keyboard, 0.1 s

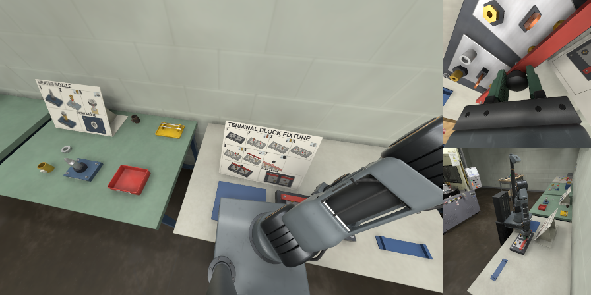R 424 672 165, 0 100 0, -69 0 72, 35. Base. Camera 759, 0 83 56, 100 0 0

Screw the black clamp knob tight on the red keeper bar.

> z11
